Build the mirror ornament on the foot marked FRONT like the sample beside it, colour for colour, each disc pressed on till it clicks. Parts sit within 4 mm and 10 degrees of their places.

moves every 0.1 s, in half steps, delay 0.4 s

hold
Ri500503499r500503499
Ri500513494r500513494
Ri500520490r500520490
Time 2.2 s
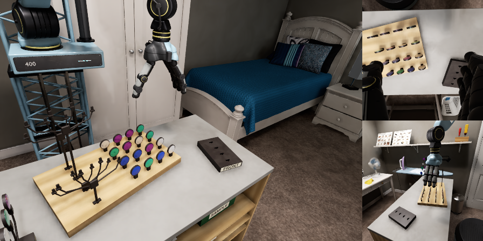C531 R487575436501600500585499553152t500408676i530590678m500590678r470590678e403428452

Ri500527483r500527483
Ri500521485r500521485
Ri500514489r500514489
Ri500507494r500507494
hold
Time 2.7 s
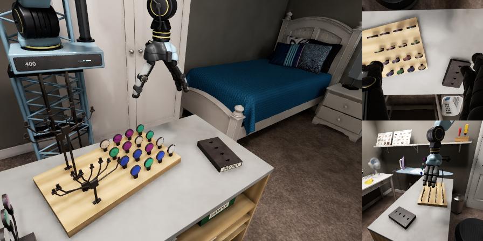C531 R487575436501600500585499553152t500408676i530606671m500590678r470606671e403428452

hold
B505500500
B518500500
B532500500
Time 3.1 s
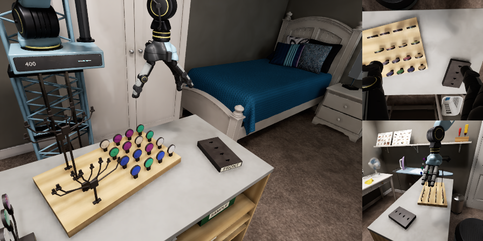C531 R487575436501600500585499553152t500407676i530624657m500590678r470624657e403428452

B537500500
B531500500
B516500500
hold
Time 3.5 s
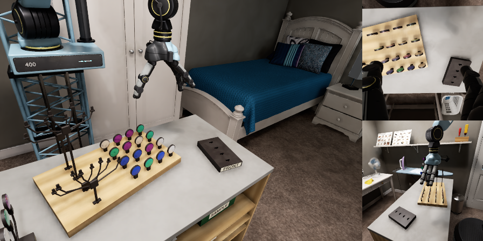C531 R491575430501600500585499553152t500407676i530625657m500590678r470625657e406427446

hold
hold
hold
hold
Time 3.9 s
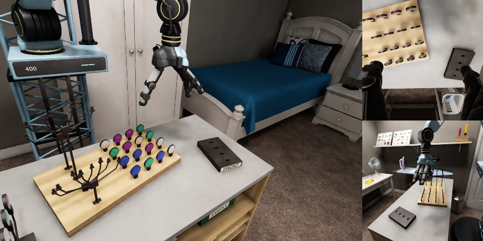C531 R496575423501600500585499553152t500407676i530625657m500590678r470625657e411428439

hold
R497488498t500503500m500497500
R492476491500498500500t500506500m500494500
R472470474499496502500t500509500m500491500
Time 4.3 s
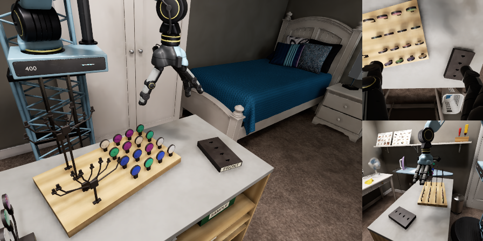C531 R495575423501600500585499553152t500407676i530625657m500590678r470625657e411428439

R454476455499496502500t500510500m500490500
R438490436500494503500t500510499m500490499
R428504423500492503500t500508499m500490499
R423516420499490504500t500507500m500490500
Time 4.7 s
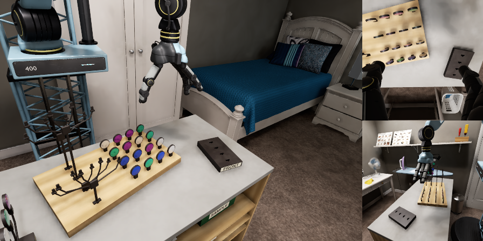C531 R493571421500600499584500554146t500414676i530625657m500583679r470625657e407426440

R423520422499490504500t500506500m500490500
R423520422499488504500t500507500m500494500
R422522424499488504500t500507500m500495500
R423522422498490503500t500508499m500495500
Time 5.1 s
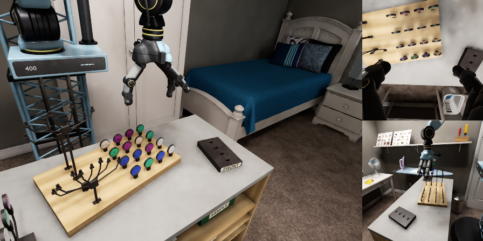C531 R480570408499600499581501558124t500424676i530625657m500571678r470625657e401424438

R423520422498490503500t500506500m500499500
R423522422498490506500i500498502m500487500r500498502
R425526424499490504500t500497500i500501500m500498500r500501500
R430534427499490504500t500500499
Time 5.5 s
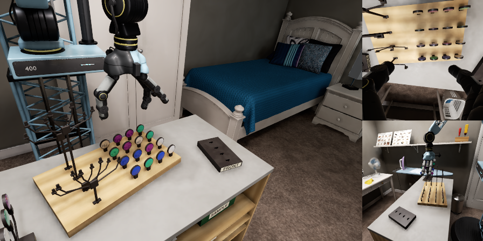C531 R464575391497600499576503565109t500431676i530625657m500563678r470625657e394424431

R435542434498492503500t500502500m500502500
R453550452498494503500t500505500i500499500m500502500r500499500
R473552472499496502500
R488540489i500502498r500502498
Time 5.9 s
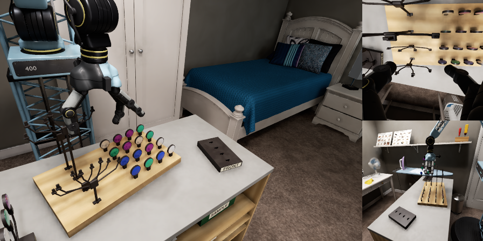C531 R447580374494600498570506571099t500434676i530625657m500556678r470625657e389426424

R497526498t500501500i500503497r500503497
R500512500i500503497r500503497
Ri500505496r500505496
Ri500503497r500503497
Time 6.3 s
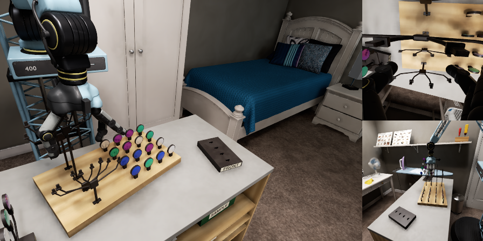C531 R439591365493600497567507574098t500437676i530620661m500559678r470620661e388431415

hold
R499502502t500502500i500504497m500498500r500503497
R502522501t500505500m500495500r500505496
R503544500t500508500m500491500
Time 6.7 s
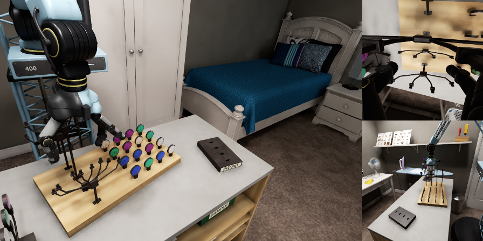C531 R438593365493600497567507574098t500438676i530621660m500559678r470621660e389433413

R501560498t500511500m500490500
R498566499m500495500
R500562500500498500500t500501500m500499500
R500552500t500504500i500498502m500486499r500498501
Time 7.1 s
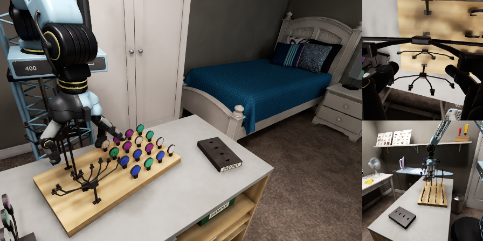C531 R439596365493600497567507574092t500440676i530623658m500556678r470622659e390434412

R500532500t500501500i500501500m500499500r500500499
R500516500t500504500i500499500m500496500r500501499
Rt500502500i500500499m500504500
Ri500501499
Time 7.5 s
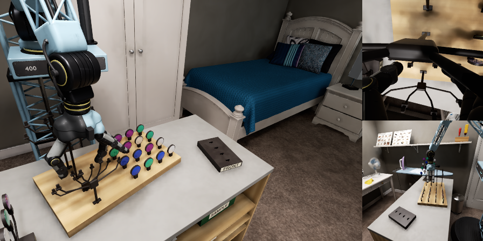C531 R439611365492600497567507574076t500448676i530624657m500547678r470624658e397443404

R500500500i500505496
hold
Rt500502500i500502498m500498500
R498500499t500505500m500495500
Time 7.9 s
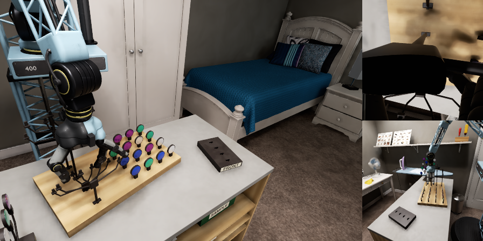C531 R439613365492600497567507574071t500451676i530620661m500545678r470625656e399444403

hold
Rt500505500m500495500
Rm500495499
Rt500511498i500495504m500482497r500494505
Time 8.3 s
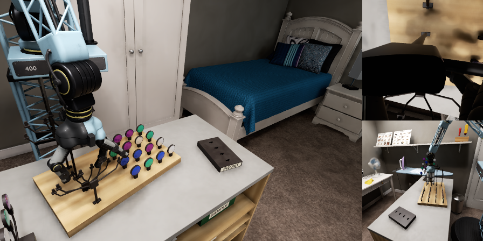C531 R439613365492600497567507574071t500451676i530625657m500546678r470625657e399444403

Rt500519496i500493506m500471493r500493506
Rt500522495i500492506m500467491r500493506
Rt500523495i500492506m500466491r500492506
Ri500492506r500492506
Ri500492505r500492505
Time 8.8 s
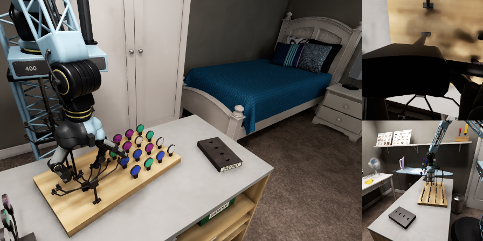C531 R438613365492600497567507574063t500455676i530622659m500542678r470622659e399444403

Ri500492505r500492505
Ri500492505r500492505
Ri500492505r500492505
Ri500492505r500492505
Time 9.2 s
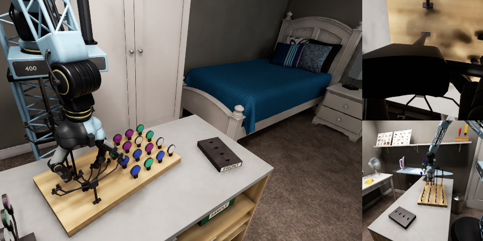C531 R439613365493600497567507574062t500456676i530612667m500541678r470613666e398444403

R500492500i500494503r500493504
R500482500
R500464500
R499448502i500498501
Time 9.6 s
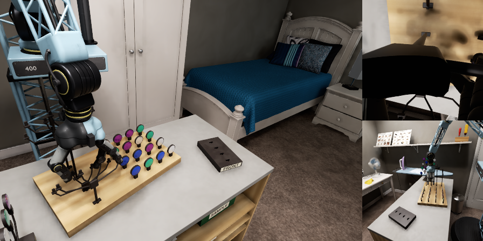C531 R439613365493600497567507574062t500456676i530601674m500541678r470602673e398444402

R502430504499502502500
R507420510499504502500
R520426523500504500500
R533442540500504500500
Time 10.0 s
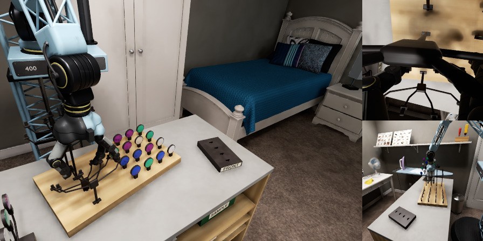C531 R439606365493600497567507574062t500456676i530597676m500541678r470598676e395440406

R549464554500506500500
R564482565502508501500
R575496564502508501500
R582502557500508500500
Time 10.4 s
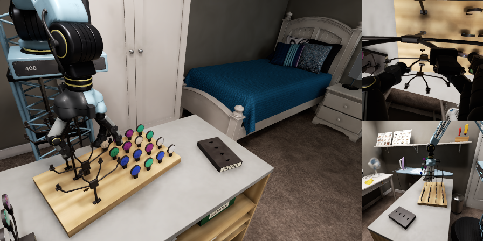C531 R441593368492600496568508572062t500456676i530596676m500541678r470597676e391433413

R587504550500508500500
R592504544500508500500
R595504536501508498500
R596504532501508498500
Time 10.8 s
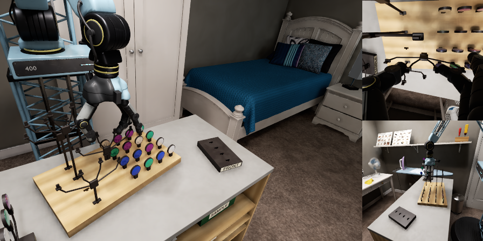C531 R455589382492600497572508569062t500456676i530596676m500541678r470597676e397431421

R598502529500508500500
R598502529500508500500
R598502526500510497500
R598502523500510497500
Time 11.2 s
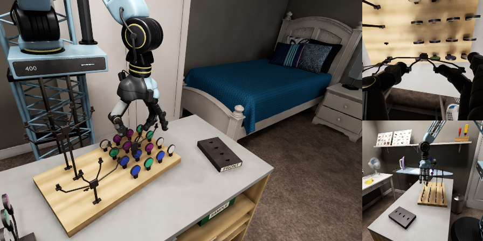C531 R475590391492600498577508564062t500456676i530596676m500541678r470597676e409434423

R598502523498508499500
R599504524500508500500
R599504524500508500500
R598504523500510497500
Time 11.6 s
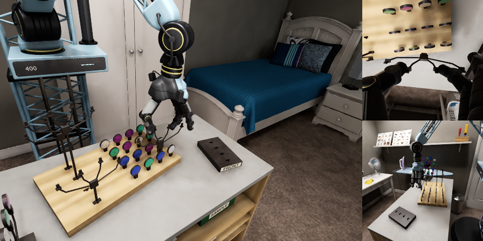C531 R496591397492600498581508558062t500456676i530596676m500541678r470597676e421441423

R599502525500510497500
R599502524498508499500
R599504522498506499500
R598506523498506499500
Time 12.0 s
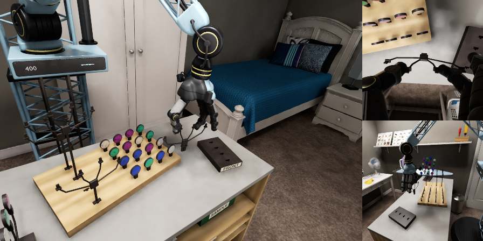C531 R518592402491600499584508553062t500456676i530596676m500541678r470597676e434450425

R596510522501506498500
R593516522501506498500
R578526519498506499500
R561534516498506499500
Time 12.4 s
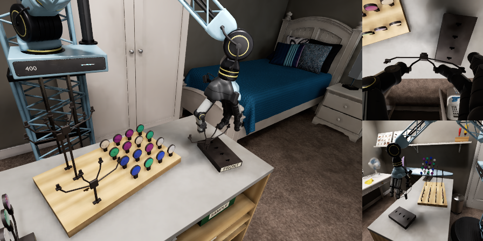C531 R539593407491600499587508548062t500456676i530596676m500541678r470597676e447462428

R536540509
R516540502
R503530500
R499518502
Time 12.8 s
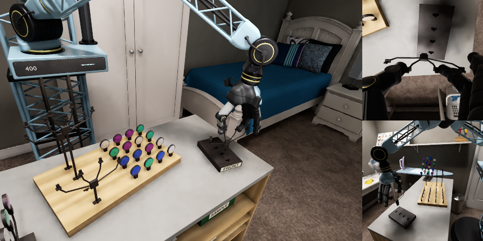C531 R557597411490600500590509544062t500456676i530596676m500541678r470597676e460478432

hold
hold
hold
hold
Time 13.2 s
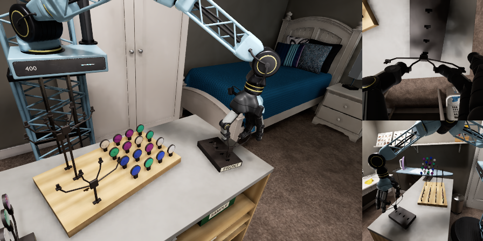C531 R561605412491600500590508543062t500456676i530596676m500541678r470597676e465486433

hold
hold
R498502499
R498504499500502497500
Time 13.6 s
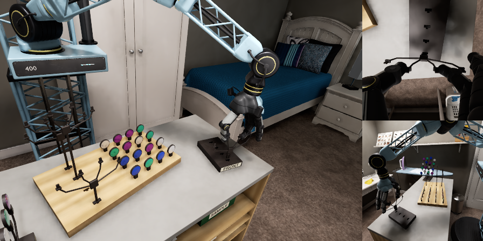C531 R561605412491600500590508543062t500456676i530596676m500541678r470597676e465486433

R497508500501502496500
R497508500502500497500
R498508499502498497500
R498506499
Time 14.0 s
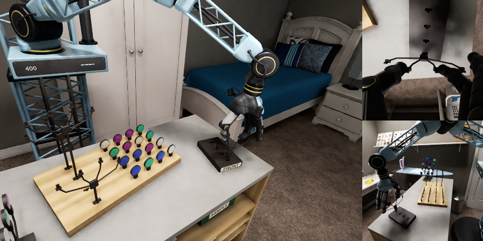C531 R561606412491600500590508543062t500456676i530596676m500541678r470597676e465486432

R500506500
R500506500
R500506500
hold
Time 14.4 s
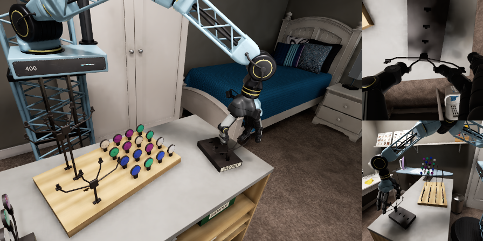C531 R561608412494600501590505543062t500456676i530596676m500541678r470597676e464486431

hold
hold
R500504500
R500510500
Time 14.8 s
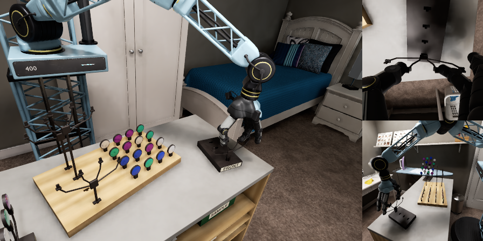C531 R561609412494600501590505543062t500456676i530596676m500541678r470597676e464486431

R498516499
R498518499
R498516499
R500510500
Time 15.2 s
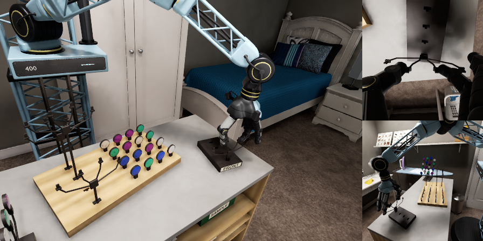C531 R561609412494600501590505543062t500456676i530596676m500541678r470597676e464487431

R500504500
hold
hold
Rt500511498m500482496
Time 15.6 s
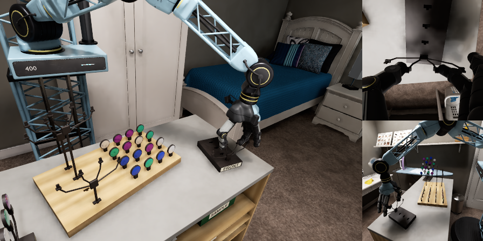C531 R561613412494600501590505543062t500456676i530596676m500541678r470597676e465489431

Rt500501500m500499500
Rt500499500m500501500
hold
Rt500499500
Rt500499500m500501500
Rt500495500i500502499m500504500r500502499
Rt500493500i500515492m500507500r500514492
Ri500517490m500505500r500517490
Rt500497500i500516490r500516490
Ri500514490r500512491
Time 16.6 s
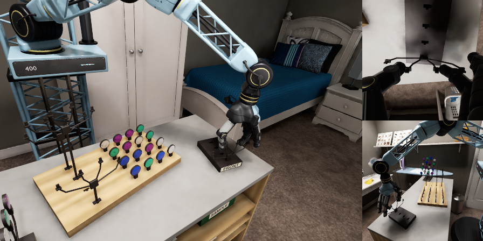C531 R561613412494600501590505543067t500454676i530596676m500544678r470597676e465489431

Ri500512491r500509493
Ri500508493r500507493
Ri500504496r500505496
R500496500i500503497
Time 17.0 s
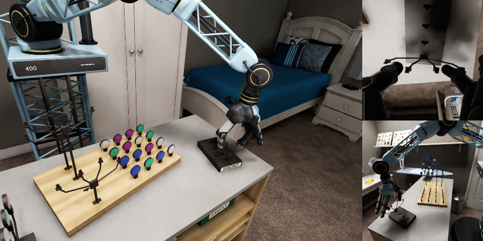C531 R561613412494600501590505543078t500448676i530614666m500549678r470615665e465489431

R500488500i500503497
R500474500
R497460500
R497454500i500503497
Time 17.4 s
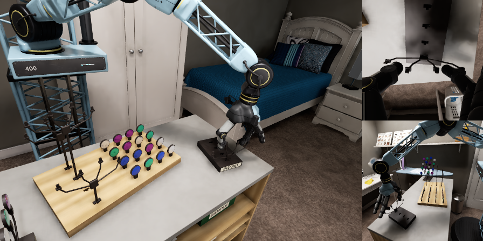C531 R561613412494600501590505543078t500448676i530621661m500549678r470624658e465489431

R500458500
R500470500i500503497
Ri500503497
R500496500i500503497
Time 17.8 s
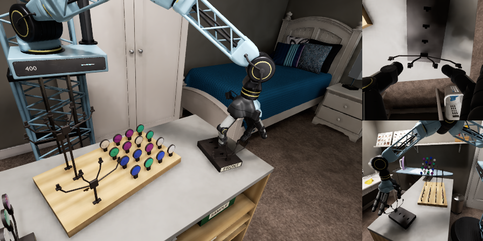C531 R561607412494600501590505543078t500448676i530620661m500549678r470624657e464486431

Ri500503497
Ri500503497
R497494500500502500500t500504500i500508493m500496500
R494482498498506499500t500507500m500493500
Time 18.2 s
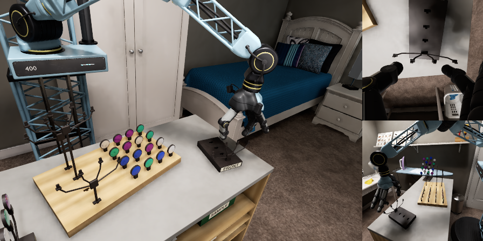C531 R561602412494600501590505543078t500448676i530618663m500549678r470624657e462483432

R478474496498512499500t500510500m500490500
R455470494496518499500t500511500m500489500
R433478490496526499500t500512500m500489500
R421490488493532500500t500512500m500488500
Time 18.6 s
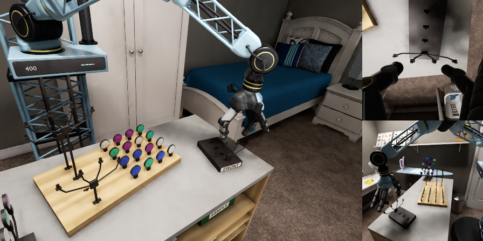C531 R560601412494600501591505541072t500451676i530620661m500546678r470624657e462481432

R418504489493536500500t500512500m500488500
R423510490493536500500t500512500m500488500
R426512489494536498500t500504499i500502498m500495499
R427512490494536498500t500513496i500499500m500482494r500497503
